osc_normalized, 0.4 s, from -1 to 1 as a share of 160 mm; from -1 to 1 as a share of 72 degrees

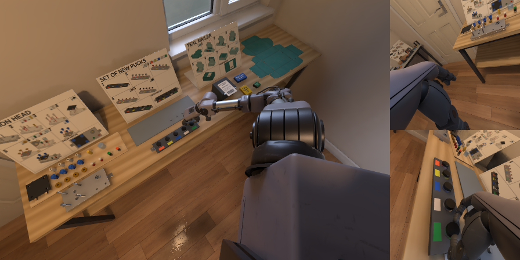R 317 -509 19, -3 -1 -100, 94 33 -3, 12, tips 13 27 108, 22 64 109, 5 44 63, -12 42 57, -28 39 52. L 321 308 186, 0 0 -100, -100 0 0, 96, tips 15 12 123, 26 -105 124, 5 -106 125, -16 -106 122, -40 -102 103. Base. Camera 176 -61 865, 11 -43 -89, -97 -25 0

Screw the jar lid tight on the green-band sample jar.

[-0.008, -0.002, -0.002, -0.001, -0.003, -0.442, 1.00, 0.000, 0.000, 0.000, 0.000, 0.000, 0.000, 0.000, 0.000, 0.000, 0.000, 0.000, 0.000, 0.000, 0.000, 0.000, 0.000, 0.000, 0.000, 0.000, 0.000, 0.000, -1.00, 0.000, 0.000, 0.000, 0.000, 0.000, 0.000, 0.000, 0.000, 0.000, 0.000, 0.000, 0.000, 0.000, 0.000, 0.000, 0.000, 0.000, 0.000]
